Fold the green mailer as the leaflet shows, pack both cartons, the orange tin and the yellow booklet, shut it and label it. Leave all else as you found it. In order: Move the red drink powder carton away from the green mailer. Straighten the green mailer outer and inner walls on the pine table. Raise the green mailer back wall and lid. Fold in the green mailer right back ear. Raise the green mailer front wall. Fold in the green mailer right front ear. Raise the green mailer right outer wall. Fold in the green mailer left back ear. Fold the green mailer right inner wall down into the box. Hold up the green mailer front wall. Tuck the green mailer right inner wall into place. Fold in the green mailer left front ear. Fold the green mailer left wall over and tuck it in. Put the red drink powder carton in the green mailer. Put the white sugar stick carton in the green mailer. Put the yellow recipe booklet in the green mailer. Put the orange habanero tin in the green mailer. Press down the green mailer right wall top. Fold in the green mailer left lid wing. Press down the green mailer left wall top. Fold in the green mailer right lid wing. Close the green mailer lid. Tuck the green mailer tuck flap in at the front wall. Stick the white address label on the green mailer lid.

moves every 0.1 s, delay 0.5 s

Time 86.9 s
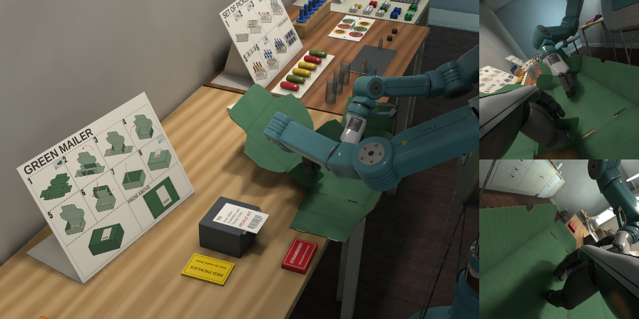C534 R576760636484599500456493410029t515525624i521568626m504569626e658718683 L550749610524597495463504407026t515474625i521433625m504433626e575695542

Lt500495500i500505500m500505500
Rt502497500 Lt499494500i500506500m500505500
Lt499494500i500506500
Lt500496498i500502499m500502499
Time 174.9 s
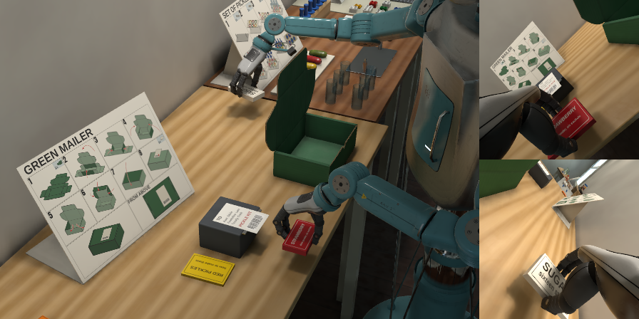C534 R507740716485598515431500428050t516512625i521577625m504577626e598694718 L536743541500600500591500459052t515490625i521423626m504423625e614701485

R528500499499499499500e526475511
R525500498499498499500e521497504
R524500500e524514500
R526500501500499500500
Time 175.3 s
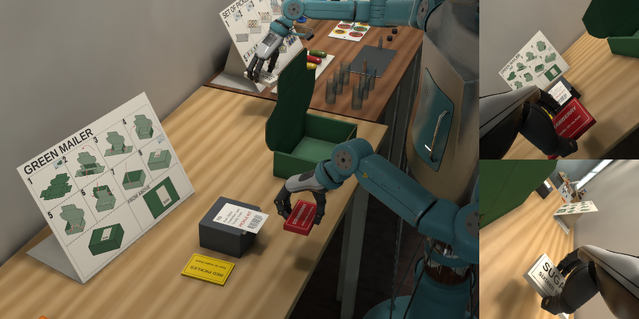C534 R521730716484598514432500427049t516512625i521577625m504577626e612684729 L536731541500600500591500459052t515490625i521424626m504423625e611696483

R536499501500499500500
R547498501500498500500
R553498502
R554499502501498499500
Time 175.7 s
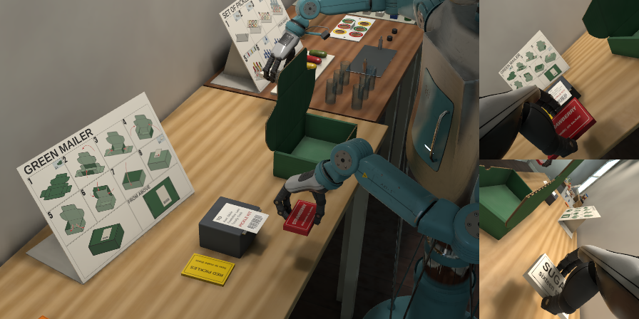C534 R533730716484598513434500425049t516512625i521577625m504577626e623675734 L536731541500600500591500459052t515490625i521424626m504423625e611696483

R554499500e547514481
R553500497500498499500e547510478
R552501490e546508475
R548503482499498499500
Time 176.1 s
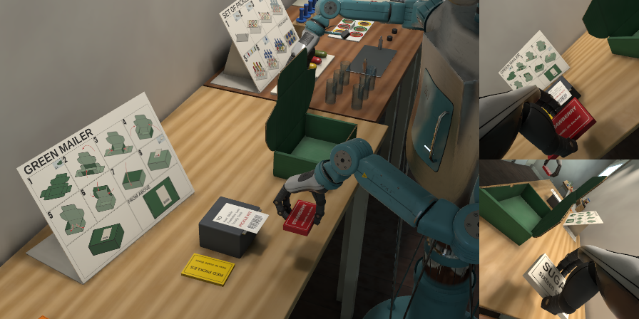C534 R550729716483598513435499424049t516512625i521577625m504577626e639687731 L536731541500600500591500459052t515490625i521424626m504423625e611696483

R534505469499498499500
R517507456499497500500
R499506450500496500500
R487504450500495500500
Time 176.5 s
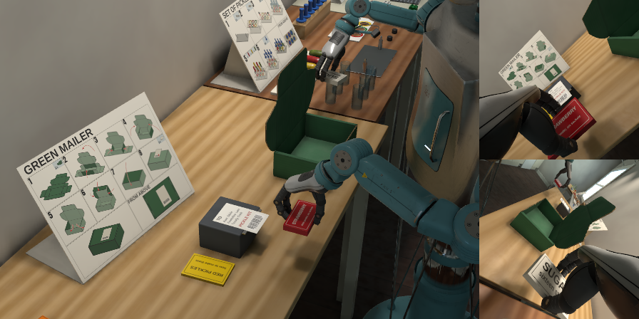C534 R573729715483598514437500422049t516512625i521577625m504577626e660694722 L536731541500600500591500459052t515490625i521424626m504423625e611696483

R479503451499494499500
R476503452499494500500
R474503453499494500500
R473503452499494500500
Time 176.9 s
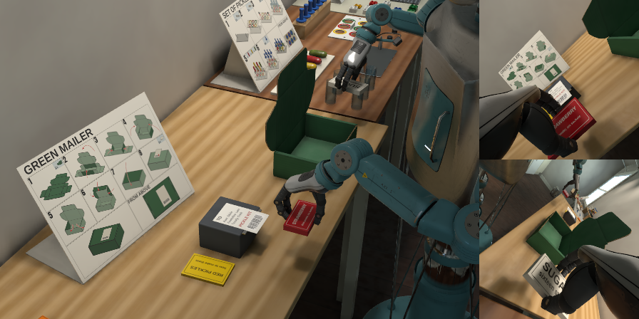C534 R585731701483598513440500420049t516512625i521577625m504577626e674697712 L536731541500600500591500459052t515490625i521424626m504423625e611696483

R474502452499494500500e442506512
R475504455499494501500e444510503
R480515464499495501500e459515493 Lt502480498m501507498
R485528475499497500500
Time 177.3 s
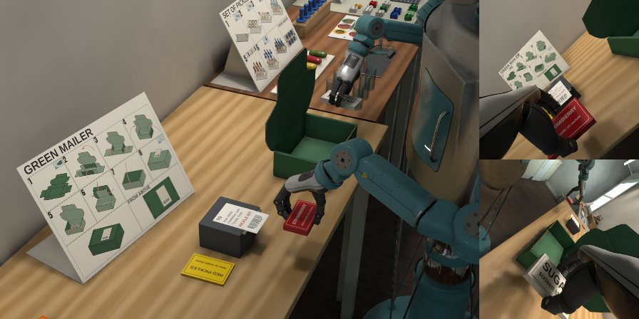C534 R576733680483598512446501416049t516512625i521577625m504577626e663699717 L536731541500600500591500459052t515490625i521424626m504423625e611696483

R491537487499498500500
R495542496
R498538500
R499530501
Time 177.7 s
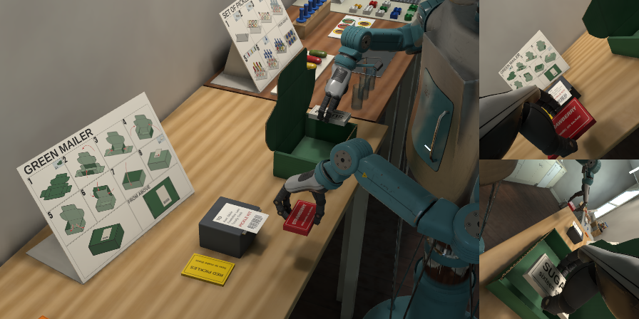C534 R565735661482598510454501411049t516512625i521577625m504577626e639702723 L536731541500600500591500459052t515490625i521424626m504423625e611696483

R500522500
R500515500
R500508500
hold
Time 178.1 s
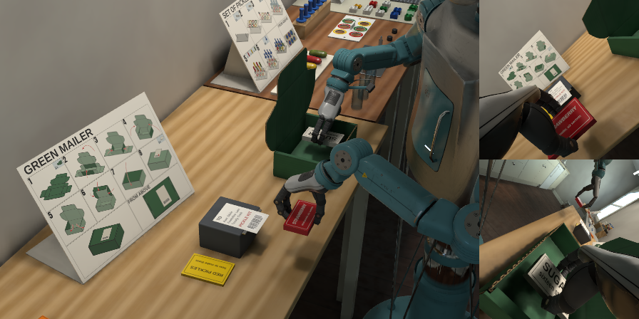C534 R562751656482598509456500410049t516512625i521577625m504577626e635709718 L536731541500600500591500459052t516491625i521424626m505423625e611696483

hold
hold
hold
hold
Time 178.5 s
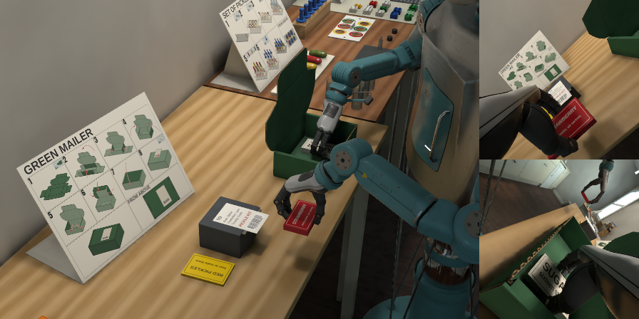C534 R561760656482598509456500410049t516512625i521577625m504577626e637711715 L536731541500600500591500459052t516491625i521424626m505423625e611696483

R500499500
hold
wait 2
R499499500t500510499i500493499m500496499
R499496500t501500500i500499500m500499500
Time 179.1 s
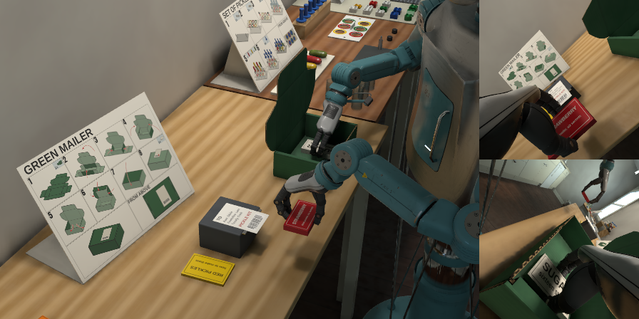C534 R561760656482598509456500410049t516512625i521577625m504577626e637712715 L536731541500600500591500459052t516491625i521424626m505423625e611696483

R500483500t500499500i500501500m500501500
R501468499t500499500i500502500m500502500 L500500502500502500500
R501456499t500499500i500503500m500503500e489491508 L498500512500512500500
R502451502t500498500i500503500m500503500 L495500524500523500500
R508459516499503498500t500493500i500509500m500509500 L494500529500528500500
R516471531497505495500t499491500i500512500m500512500e522475517 L495500530500529500500
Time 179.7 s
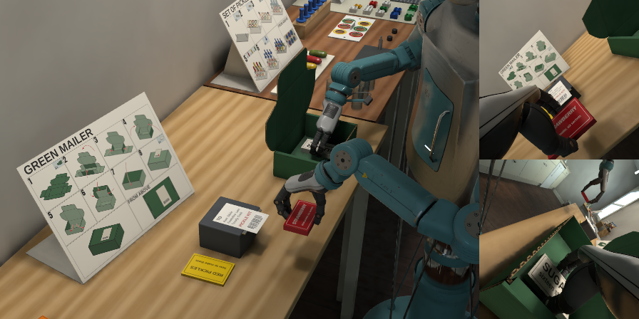C534 R561759656482598509456500410051t516511625i521577625m504577626e637711715 L536731541500600500591500459052t516491625i521424626m505423625e611696483

R521484541496506494500t499494500e540481509 L496500530500529500500
R523492546496507494500e547488500 L495500530500529500500
R524496549497508493500e547494493 L495500531500529500500
R524497550497508493500 L495500532501529500500
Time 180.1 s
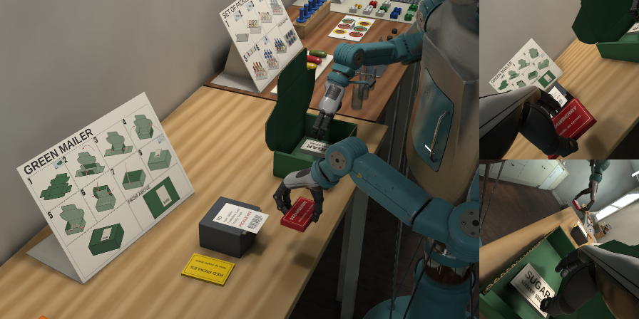C534 R562742656481598509456500410056t516509625i521580625m504580626e633707719 L535731546500600500583500444052t516491625i521424626m505423625e608696485

R525497550497508493500 L496500534500528500500
R523497547497507494500t500501500 L498500537500528500500
R515499530498504496500 L501501541500528501500
R506501512 L503501546500528501500
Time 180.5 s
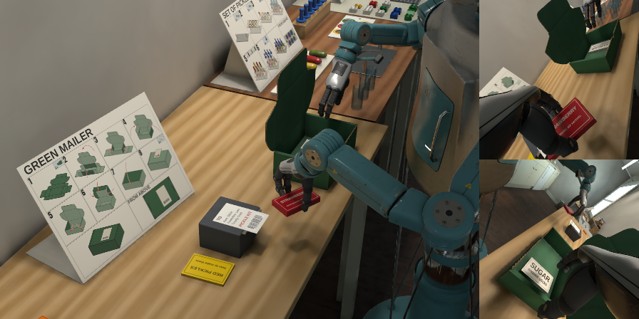C534 R570733671489599505448498414075t515501625i521592626m504592626e647699723 L533731559500600500551500414052t516491625i521424626m505423625e598696493

L507502550500525500500
L511502552500521500500
L516502552500515500500
R500500500 L519502551500510500500
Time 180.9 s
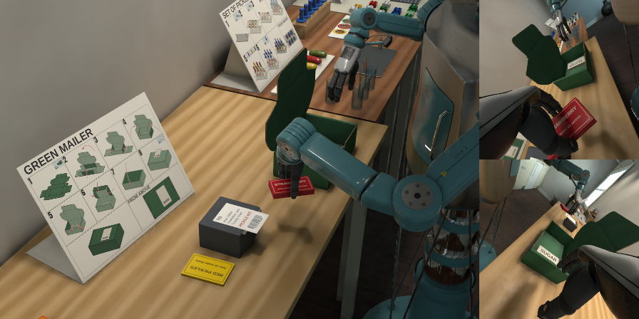C534 R581731691498600500439499421076t515501625i521592625m504592626e663698718 L532731574500600500511500401052t516491625i521424626m505423625e586695507

L521502550500507501500e496499532
L522503550500506501500e497497532
L521503550500505500500e495491532
L521505548500505500500e495485531
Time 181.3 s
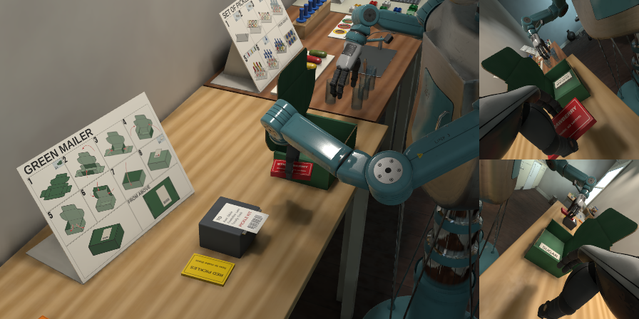C534 R582731694500600500438500421075t515502625i521592625m504592626e664697718 L535732595500600500474500403052t516491625i521424626m505423625e578693526

L517515539501505500500e497488528
L511527528501503500500e501495524
L504538515e503501518
L500542505e505506514
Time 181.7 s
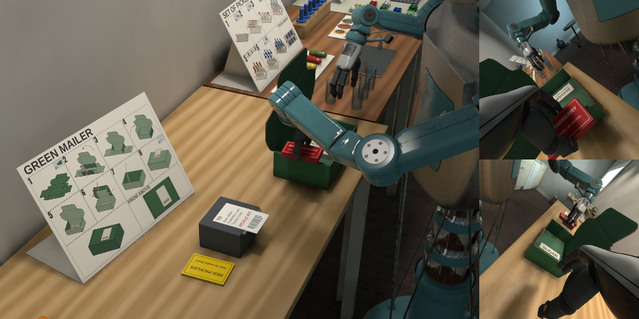C534 R582731694500600500438500421075t515502625i521592625m504592626e664697718 L544733616500600500462500407052t516491625i521424626m505423625e576692541

L498538500e507510512
L499531500e508511511
L500522500e506509509
L500515500e504508507
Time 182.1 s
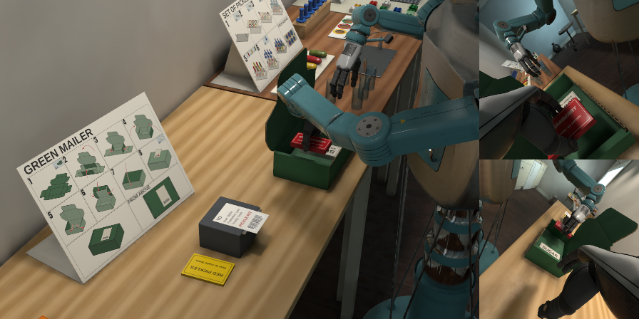C534 R582731694500600500438500421075t515502625i521592625m504592626e664697718 L551740633500600500456500410052t516491625i521424626m505423625e575688553

L500508500e502504504
hold
hold
L500500500500501500500
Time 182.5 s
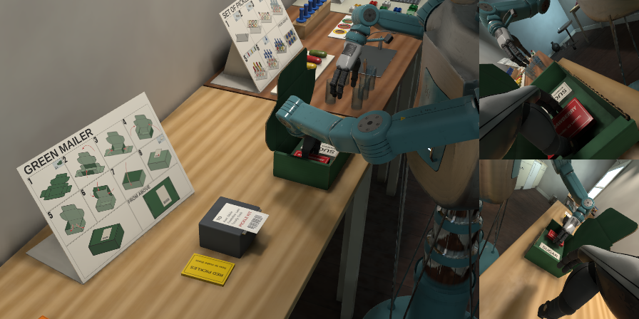C534 R582731694500600500438500421075t515502625i521592625m504592626e664697718 L551756635500600500456500410052t516491625i521424626m505423625e578691559

hold
hold
R494495480500492500500t500496500i500504500m500504500 L500499500t501485499i499510499m500506499
R488490459500484500500t500494500i500506500m500506500 L500496500t500495500i500503500m500502500
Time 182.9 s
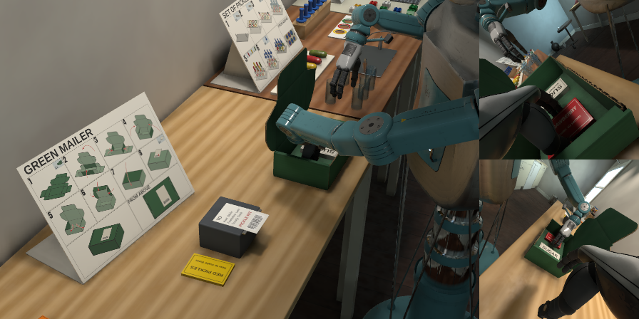C534 R582731694500600500438500421075t515502625i521592625m504592626e664697718 L551760635500600500456500410052t516491625i521424626m505423625e579693561

R486488450500481500500 L499483500t500501500i500499500m500499500
R487488450500481500500 L500467500t500501500i500499500m500499500
R487487450499480500500 L502455500t500501500i500498500m500498500
R488488451499481500500 L501452499t500502500i500498500m500498500
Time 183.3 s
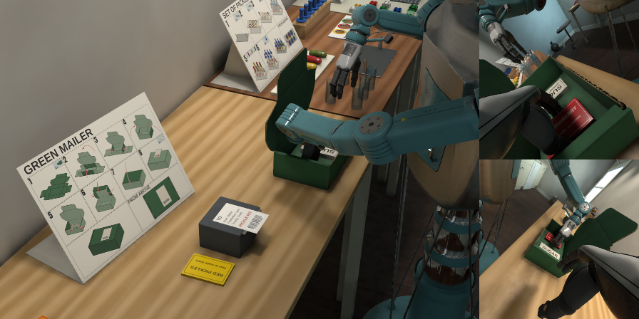C534 R582731694500600500438500421075t515502625i521592625m504592626e664697718 L551760635500600500455500411052t516491625i521424626m505423625e579693561

R491491464499486500500e449458515 L498465495500499500500t500505500i500493500m500493500e490482486
R494494477499491500500e465465508 L496483490500498500500t500509500i500487500m500487500
R496496484499494500500e474474503 L496492488t500513500i500483500m500483500
R496497486499495500500e480489500 L495492488500498499500t500514498i500486500m500482500
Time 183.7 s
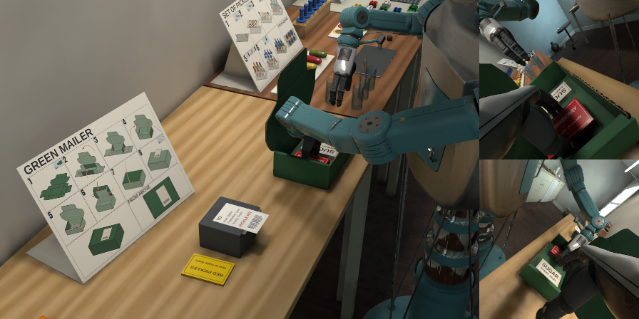C534 R577727676500600501460501408087t515496625i521598625m504598626e647693727 L551753635500600500456500410056t516493625i521422626m505422625e577690558

R495497486499495500500e482509495 L495492488500498499500i500487498m500486499
R495496485499494500500 L494493488500498500500
R494495478500491500500 L492494481500497500500t499501500
R491492467500487500500 L486495469500495500500
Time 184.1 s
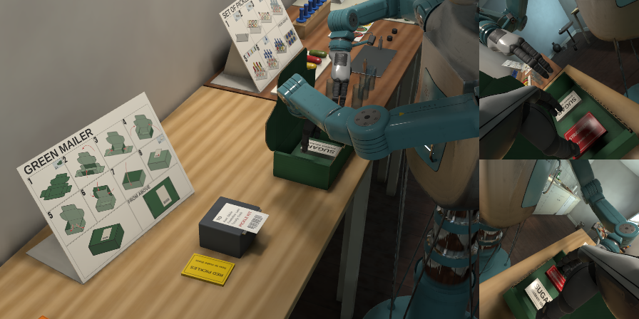C534 R573723660500600501481501402087t515496625i521598625m504598626e625676734 L550738633499600500457500410069t516498625i521414626m505414626e573683552

R488489458500484501500 L481495459500494500500
R488488453500482501500 L478496453500494500500
R492488453500481500500 L478496451500492499500e503496464
R502488458500483500500 L479497451500489499500e505495463
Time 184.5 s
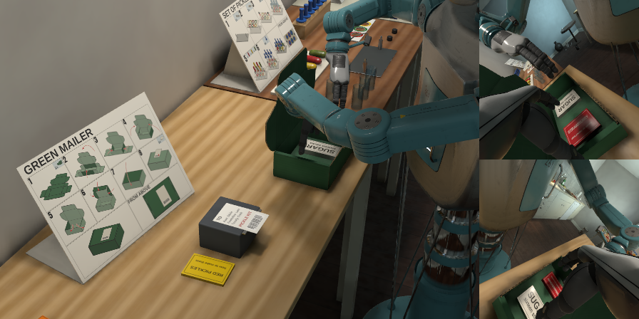C534 R571721654500600500489500401087t515496625i521598625m504598626e617679732 L548735628500600500459500409096t516511623i522396625m505395625e572682546

R509491468500487500500 L479497450500486500500
R507495484500493500500 L480498450500482500500
L481499450500479500500
L481499450499475500500
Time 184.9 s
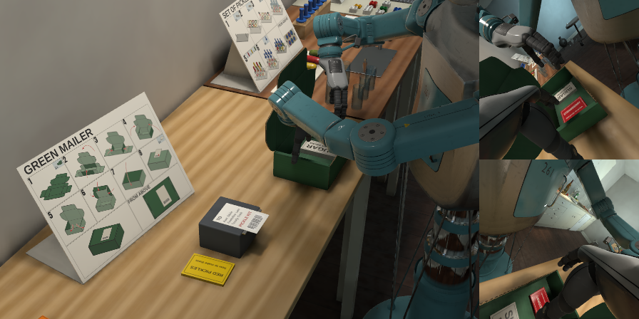C534 R566717637500600500511500401087t515496625i521598625m504598626e597696716 L540733612499600500467500406096t515511623i522395624m505395625e572682533

L481500449499473500500e518494463
L482500449500472500500e519493465
L482500450500472500500e519494469
L482500450500471500500e518495473
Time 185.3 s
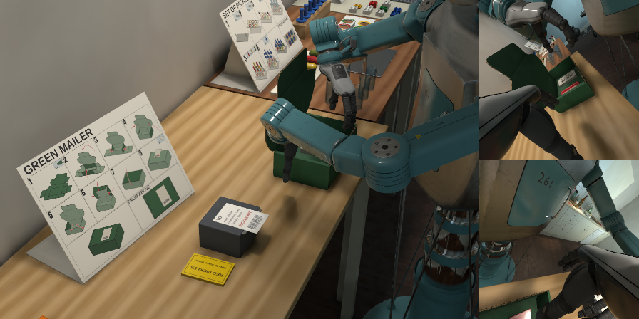C534 R568714624500600501530501405087t515496625i521598625m504598626e584700702 L531731590500600501487501401096t515511623i522395624m505395625e575680517

R500500500 L481500450500471500500e517494477
L481500449500472500500
L481500449500472500500
L482500449499471500500
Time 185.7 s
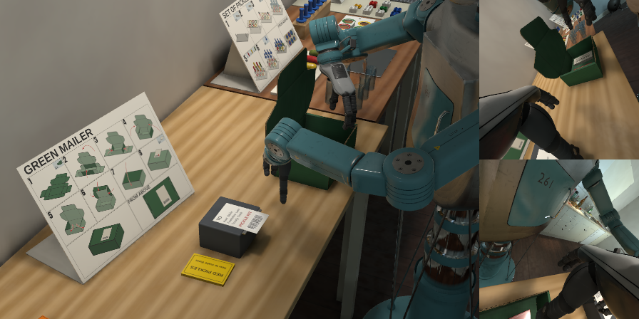C534 R568714624500600500530500405087t515496625i521598625m504598626e584699702 L523731568500600500526500403096t515511623i522395624m505395625e582679501

L482500450499471500500
L481500450500472501500
L481500450500472501500
L481500450499471500500e500494498
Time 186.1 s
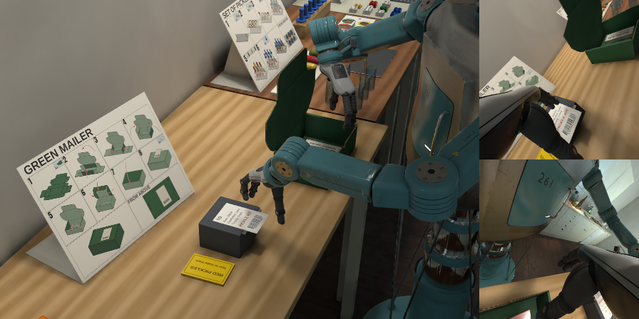C534 R568714624500600500530500405087t515496625i521598625m504598626e584699702 L515731547500600500564500423096t515511623i522395624m505395625e590676491

L481500450499471500500e497494501
L481500450499472500500e494496505
L484500456500475500500
L491500475500485500500
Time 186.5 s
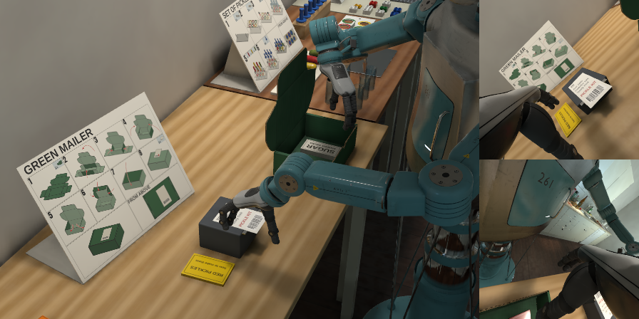C534 R568714624500600500530500405087t515496625i521598625m504598626e584699702 L507731525500600501590500456096t515511623i522395624m505395625e594675486

hold
L499500501
hold
hold
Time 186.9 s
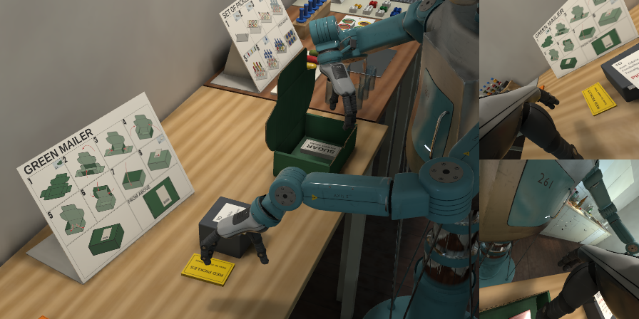C534 R568714624500600500530500405087t515496625i521598625m504598626e584700702 L499731504500600500600500497096t515511623i522395624m505395625e593673486

hold
B502506496
B506516489
B511527481
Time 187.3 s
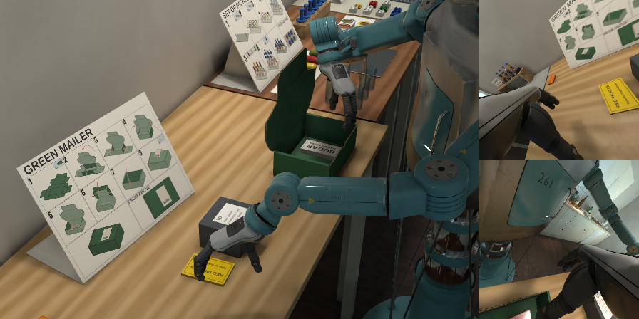C534 R568714624500600500530500405087t515496625i521598625m504598626e584700702 L496731497500600501599500511096t515511623i522395624m505395625e591673488

L499502497500500500500 B516536475
B520544469
B522550465
B524555462
B525557460
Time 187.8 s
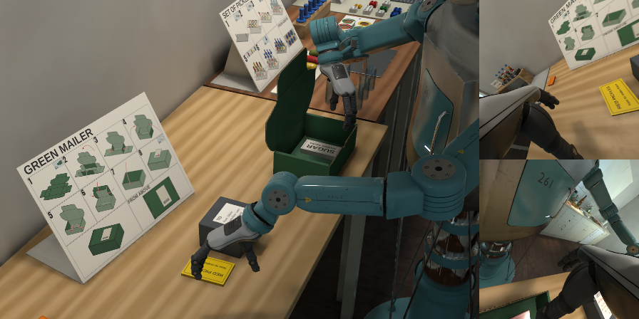C534 R568714623500600500529500404087t515496625i521598625m504598626e585699700 L494731497500600500600500509096t515511623i522395624m505395625e589673485

B526557459
B525555461
L500500501 B523551464
B520545468
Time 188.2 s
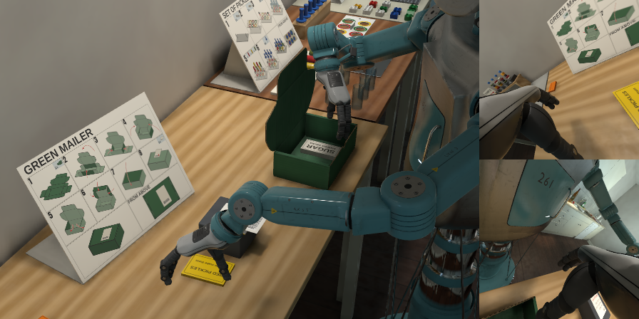C534 R563714611500600500520500402087t515496625i521598625m504598626e587700686 L478731492500600500600500499096t515511623i522395624m505395625e571673472

B516537474
B512528480
B507518487
B503508494
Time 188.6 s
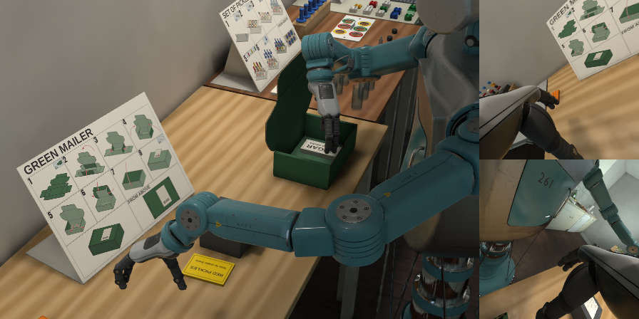C534 R555714595500600500507500400087t515496625i521598625m504598626e588700667 L456731488500600500599500487096t515511623i522395624m505395625e546673457

B500506496
B500514491
B501527483
B503539475
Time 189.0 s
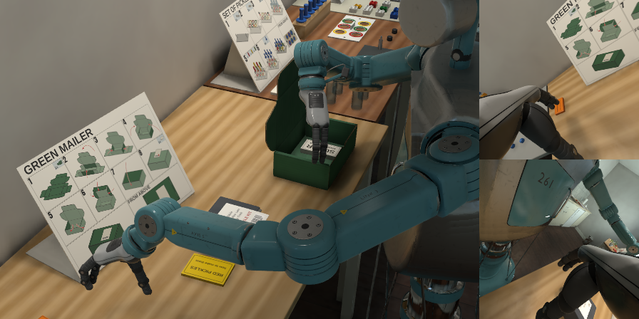C534 R548714585500600500499500400087t515496625i521598625m504598626e588700654 L440731487500600500598500479096t515511623i522395624m505395625e528673448

B504548469
B504555465
B504559462
B505562460
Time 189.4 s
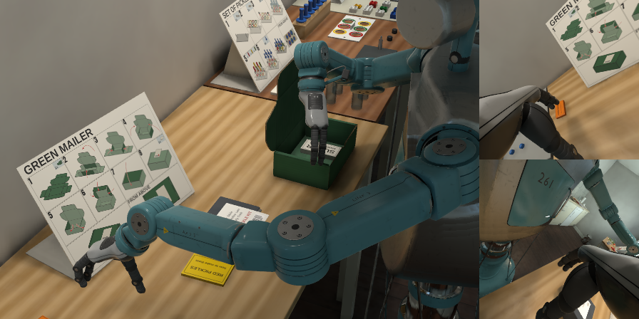C534 R548714583500600500497500400087t515496625i521598625m504598626e589699651 L438731488500600500597500476096t515511623i522395624m505395625e524673446

B505563459
B505561460
B505557463
B504551467
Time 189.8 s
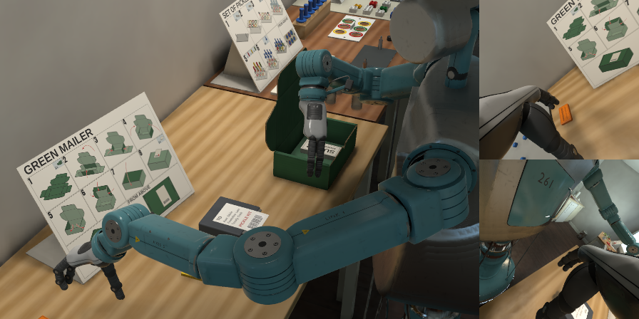C534 R546714570500600500488500401087t515496625i521598625m504598626e593700634 L428731485500600500595500468096t515511623i522395624m505395625e510673436

B503543472
B502533478
B501523485
B501511493
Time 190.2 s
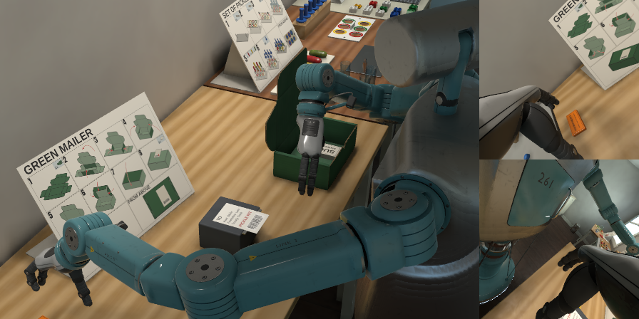C534 R541714552500600500475500403087t515496625i521598625m504598626e596700610 L413731482500600500590500456096t515511623i522395624m505395625e489673424

hold
hold
hold
hold
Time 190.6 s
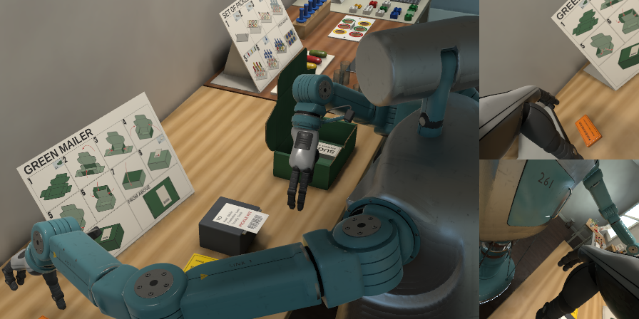C534 R536714540500600500467500406087t515496625i521598625m504598626e596700593 L403731482500600500585500448096t515511623i522395624m505395625e473673417

hold
hold
hold
hold
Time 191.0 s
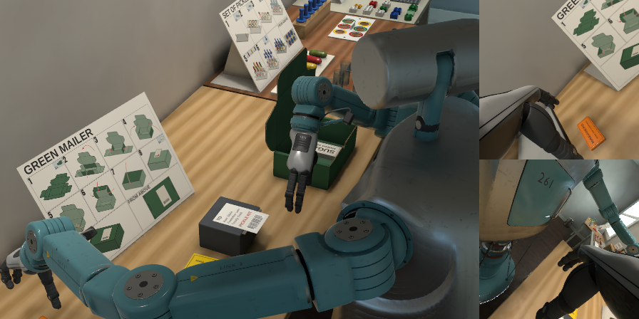C534 R536714539500600500465500406087t515496625i521598625m504598626e596700590 L401731483500600500585500447096t515511623i522395624m505395625e470673416

hold
hold
hold
hold
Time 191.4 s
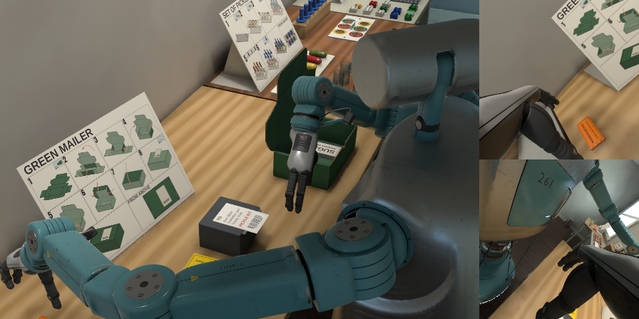C534 R536714539500600500465500406087t515496625i521598625m504598626e596700590 L401731482500600500585500447096t515511623i522395624m505395625e471673416

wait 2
R480505497 L501510510500501500500
R460510494 L502521519500502500500
R450512493 L501532515
R450511494 L500535505
R451511493500501501500 L501523500
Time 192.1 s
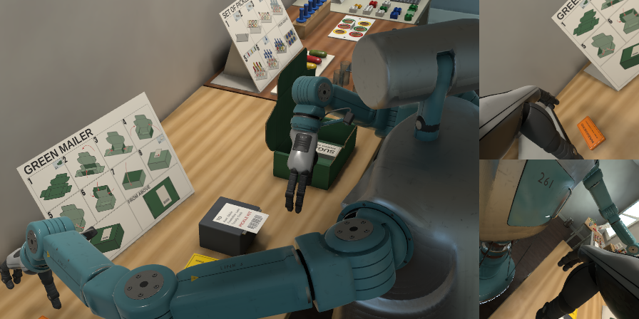C534 R536714538500600500465500406087t515496625i521598625m504598626e596700590 L401731482500600500585500447096t515511623i522395624m505395625e470673416

R451511493 L500508499
R451511493
R451512493 L500500500
R452516493
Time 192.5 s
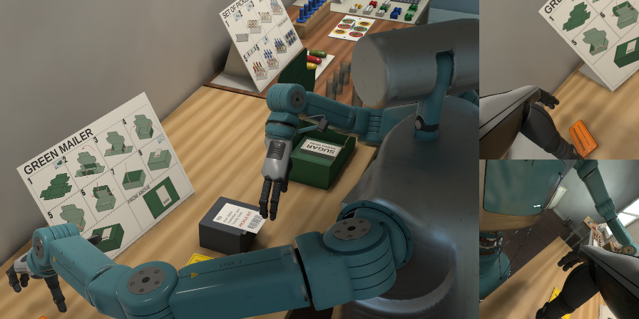C534 R519718536501600500466500406087t515496625i521598625m504598626e585701586 L402741488501600500584499446096t515511623i522395624m505395625e471677422

R456521494
R471532496
R485540498
R495529500
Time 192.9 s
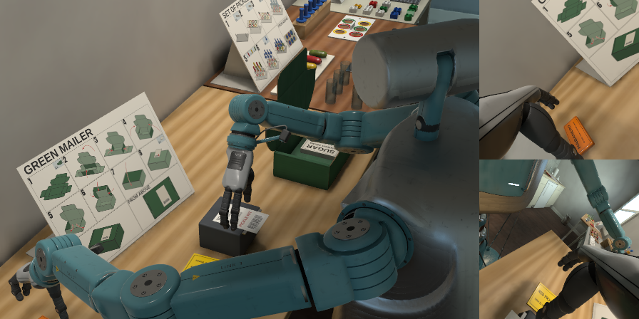C534 R499723534501600500465500406087t515496625i521598625m504598626e569699578 L402745487500600500584500446096t515511623i522395624m505395625e471680424

hold
R500501500501501501500
hold
hold
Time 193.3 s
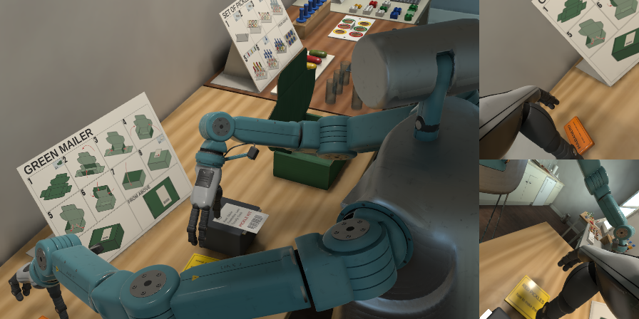C534 R484734532501600500465500406087t515496625i521598625m504598626e557697568 L402745487500600500584500446096t515511623i522395624m505395625e471680424

hold
hold
hold
hold
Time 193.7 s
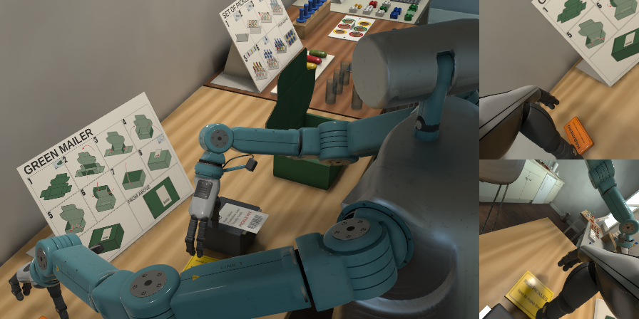C534 R483739532500600500464500407087t515496625i521598625m504598626e557699566 L402745487500600500584500446096t515511623i522395624m505395625e471680424

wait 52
R500519500t500503500i500496500m500497500 L498514496500501500500t500493501i500508501m500505500
R500537499t500504500i500495500m500496500 L496526492t500492501i500509501m500506500
R500541499i500496500m500496500 L497529493500501500500t500493501m500506501
R500535499t500503500i500496500m500496500 L498524496t500495500i500505500m499506500
R501530500t500503500i500496500m500496500 L500521499t500495500i500505500m499506500
R501525500t500503500i500496500m500495500 L500519500i500505500m500505500
R500514500t500503500i500496500m500495500 L500511501t500496500i500505500m500506500
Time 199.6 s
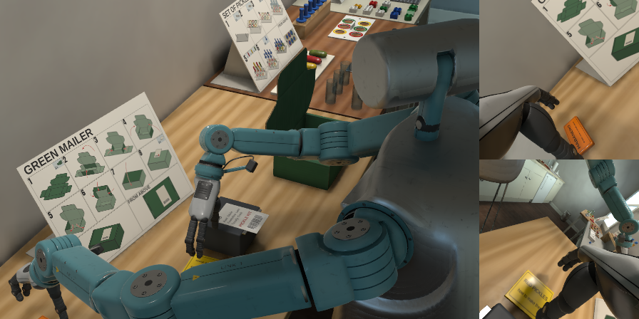C534 R483741532500600500464500407085t515497625i521597626m504597626e558700565 L402747487500600500584500445096t515510624i521397625m505396625e472681424

R500505500t500503500i500495500m500495500 L500505499t500495500i500505500m500505500
R500501500t500499500i500501500m500499500 Li500505500m500505500
Rt500503500i500498500 L500500500t500496500i500505500m500505500
Rt500508500i500496500m500498499 Lt500501500i500501500m500505500
